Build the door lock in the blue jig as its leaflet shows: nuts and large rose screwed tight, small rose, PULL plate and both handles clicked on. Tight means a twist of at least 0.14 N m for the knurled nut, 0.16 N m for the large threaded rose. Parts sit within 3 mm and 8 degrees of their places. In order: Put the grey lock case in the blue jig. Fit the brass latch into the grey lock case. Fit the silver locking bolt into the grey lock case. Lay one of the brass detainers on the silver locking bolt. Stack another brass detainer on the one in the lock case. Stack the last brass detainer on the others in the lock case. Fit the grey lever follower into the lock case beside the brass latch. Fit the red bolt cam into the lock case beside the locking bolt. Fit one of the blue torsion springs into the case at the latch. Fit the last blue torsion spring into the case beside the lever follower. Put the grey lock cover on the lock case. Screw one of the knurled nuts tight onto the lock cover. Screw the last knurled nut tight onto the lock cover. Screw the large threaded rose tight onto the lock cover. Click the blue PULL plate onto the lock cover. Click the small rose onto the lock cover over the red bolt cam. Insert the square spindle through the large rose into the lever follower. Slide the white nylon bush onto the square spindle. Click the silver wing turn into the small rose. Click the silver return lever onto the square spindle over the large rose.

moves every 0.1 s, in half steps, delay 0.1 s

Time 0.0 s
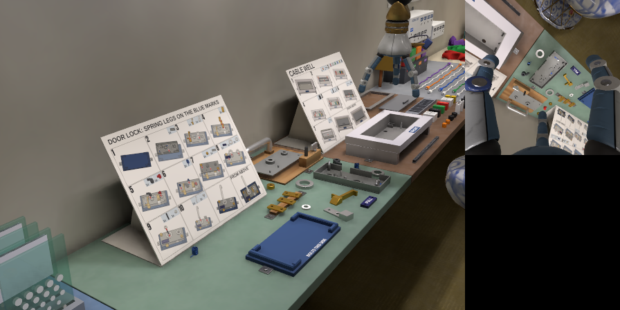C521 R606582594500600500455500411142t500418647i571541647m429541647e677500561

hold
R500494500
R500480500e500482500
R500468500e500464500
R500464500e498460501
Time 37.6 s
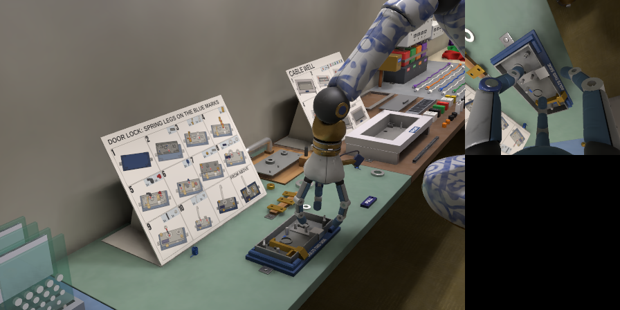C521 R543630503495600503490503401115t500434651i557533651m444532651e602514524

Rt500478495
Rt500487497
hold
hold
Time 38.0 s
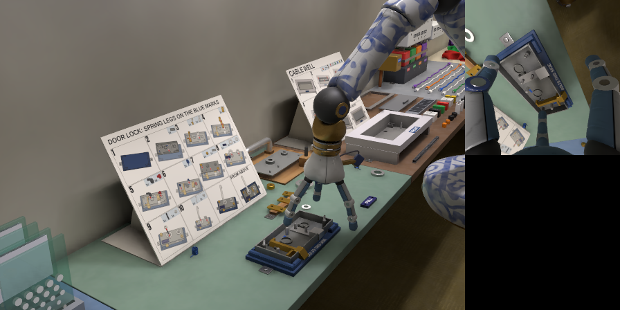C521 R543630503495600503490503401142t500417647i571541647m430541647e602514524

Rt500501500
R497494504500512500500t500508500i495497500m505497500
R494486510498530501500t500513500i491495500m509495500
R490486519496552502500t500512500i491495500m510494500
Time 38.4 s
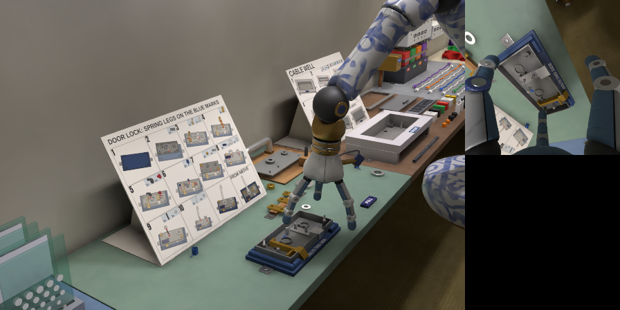C521 R542629503495600503480502402135t500424647i565538647m435538647e603513524

R487496530496576502500t500509499i492495499m509495499
R485504535494592501500t500506499i492495499m509495499
R483506536494598501500t500505500i491495500m510494500
R484504538496600502500t500505500i490495500m511494500
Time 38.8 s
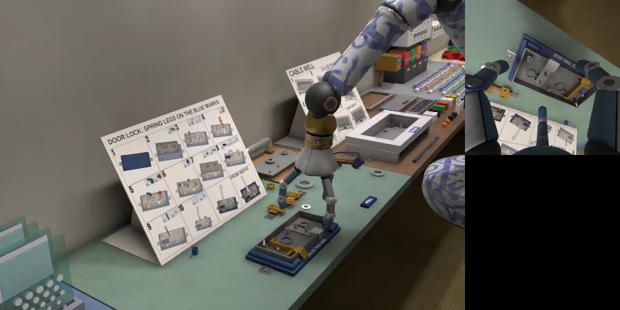C521 R538629511496600502419498442108t500435646i553531647m448530647e602514522

R483504536496602502500t500507500i490494500m511494500e495510482
R483506536495598503500t500508500i490494500m510494500e493512483
R483504536495598503500t500508500i490494500m510494497
R483504536496598500500t500508500i490494496m510494493
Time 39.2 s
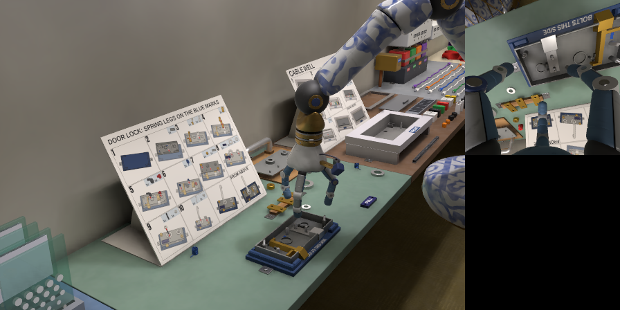C521 R535630518496600502400496504086t500444646i543525647m459523646e600516519

R483506536497600499500t500508500i490494492m510494490
R483506536498600501500t500509500i489494488m510494489
R485504535496598502500t500511496i493496492m504497494
R484504538496600502500t500512491i496498494m503498496
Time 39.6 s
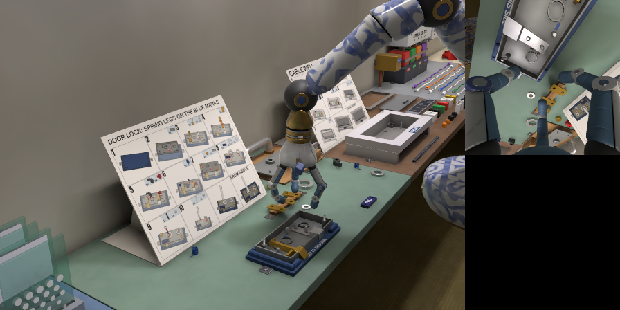C521 R531631527498600501438498578056t500458644i529516635m472516634e597520517

R484506538497600499500t500512489i498499497
R483506536498598501500t500509494i498499498m503499498
R483504536498598501500t500504501i495497497m505497498
R485504535498598501500t500498500i500500499m500500501
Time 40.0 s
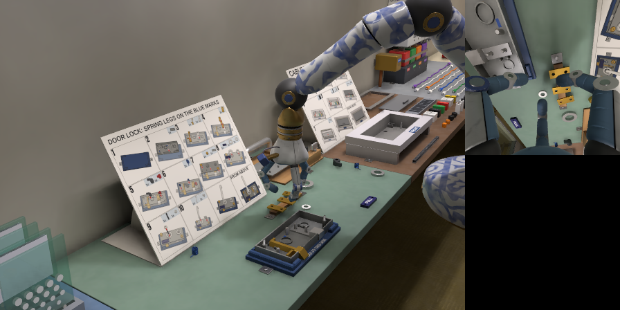C521 R527632534499600500499500600045t500468637i526515632m475515632e593525516

R484504534500596500500t500501496m499501501
R487512527499580498500t500501498i499499500m501500500
R491522521500556500500t500500499i501500501m499501500
R495520512500530500500t500501498
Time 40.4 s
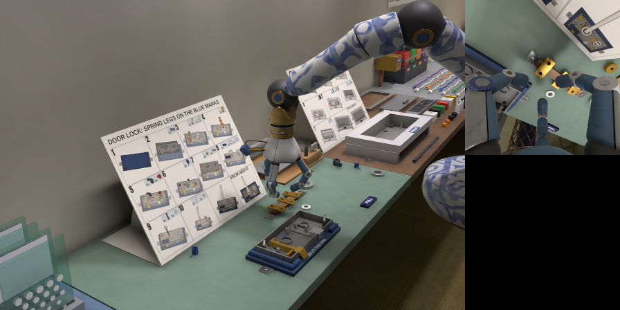C521 R524635540500600500555500584045t500468635i526514632m475515632e589531515

R498510505i501501501
hold
hold
hold
R500514500501500502500e495508491
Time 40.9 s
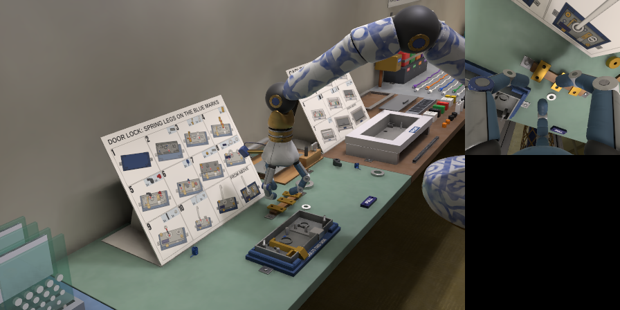C521 R524636541500600500559500581045t500469633i526515633m474515632e589532515

R498530501
R498534501
R501530502
R503526501
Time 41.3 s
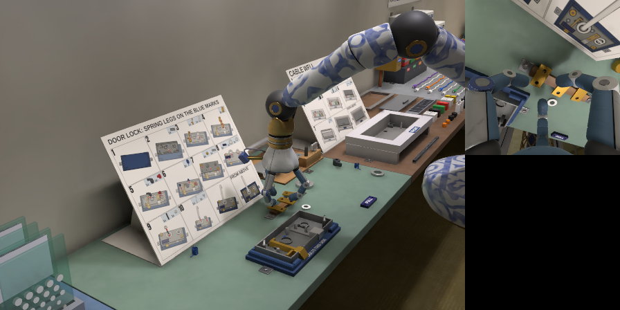C521 R524642541500600500559500581046t500469633i526515633m474515632e587536514

R502524499
R500516500
hold
hold
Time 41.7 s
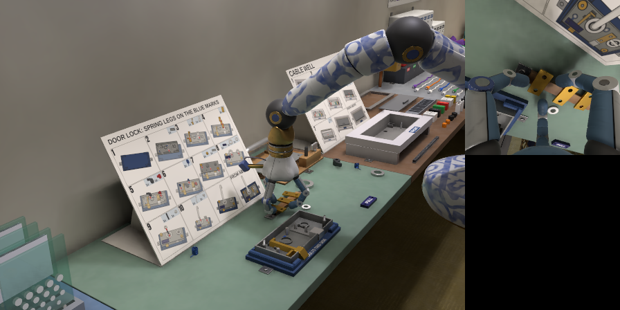C521 R524646541500600500559500581046t500469633i526515633m474515632e586538514

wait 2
Rt500501500i497498500m502499500
Rt500503500i495497500m504497500
hold
Rt500504500i495497500m504498500
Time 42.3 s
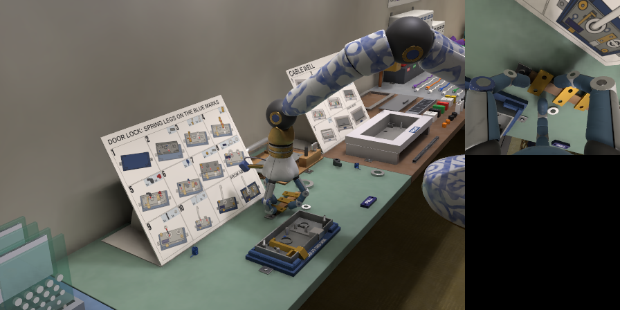C521 R524646541500600500559500581038t500472632i522513633m477513632e586537514

Rt500505500i495497500m504498500
Rt500505500i495497500m504498500
Rt500504500i495497500m504498500
Rt500503500i495497500m504498500
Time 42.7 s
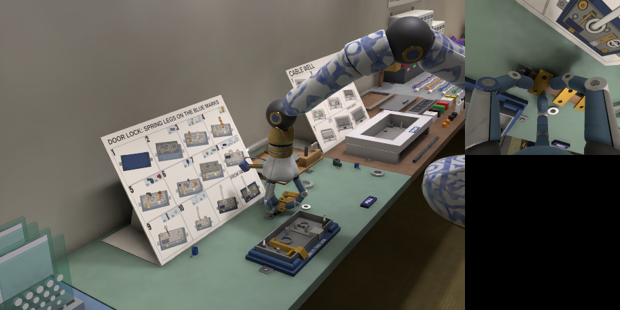C521 R524646541500600500559500581028t500477633i517510633m481511633e586537514

Rt500498500i500500499m504497500
Rm504497500
Ri501500499m504497500
Rm505497500
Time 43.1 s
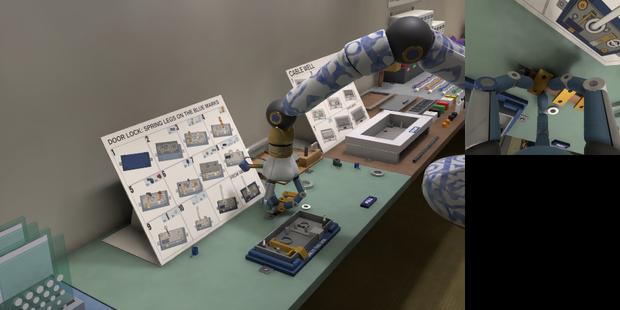C521 R524646541500600500559500581025t500475633i517510632m486509633e586537514

Rm505497500
Rt500503500m501499499
Rt500505498i497498498m502498497
Rt500506498i495497497m503497496
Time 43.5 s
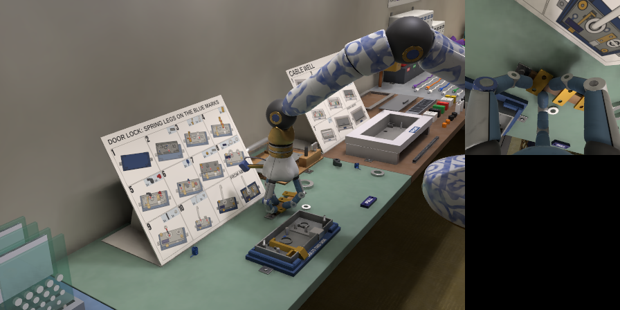C521 R524646541500600500559500581023t500475633i516510632m488508633e586537514

hold
Ri498497498m503495497
Ri499497499
Rm502495498
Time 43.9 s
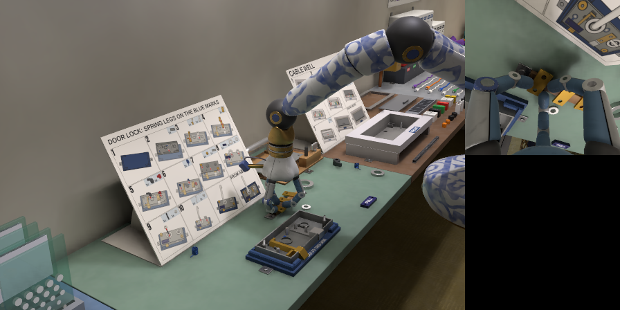C521 R524646541500600500559500581021t500476633i514509631m489509632e586537514

hold
R500496500
R501476497
R504456491t500505497i500498500m501494498
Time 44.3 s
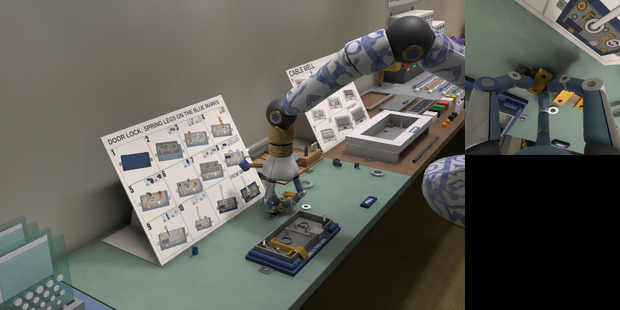C521 R524644541500600500559500581020t500476633i514509631m489509632e586536514

R513448466498498501500
R520452437497500504500
R529468414496500505500
R534484402495500503500
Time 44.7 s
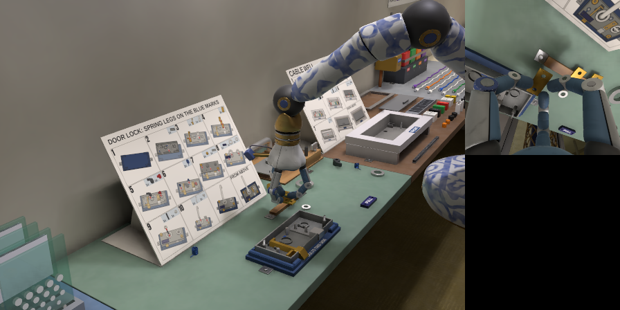C521 R528635528497600498558503581020t500475633i514509631m489508632e594527508

R534496402494500501500
R530504411495500503500
R519520442
R509532475t500506496i501498500m500494498
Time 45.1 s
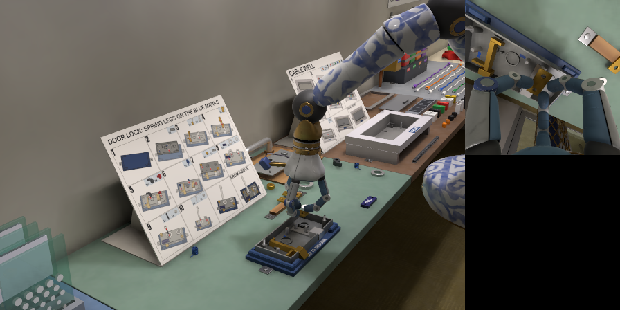C521 R535637510495600495558507581020t500475633i514509631m489508632e601524501

R503524494
hold
hold
R500500500
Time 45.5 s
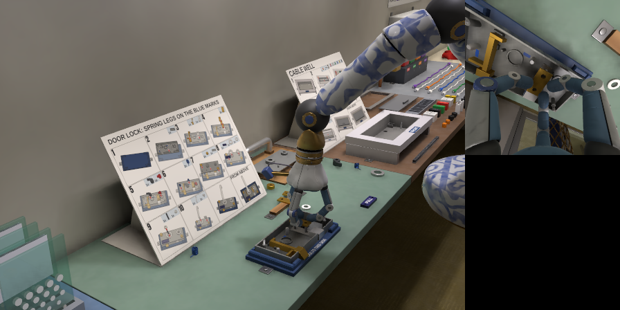C521 R535639510495600495558507581020t500475633i514509631m489508632e600525500

hold
R502500504501500502500
R503502505502498504500
R502504504502498504500
R501504502i502498501
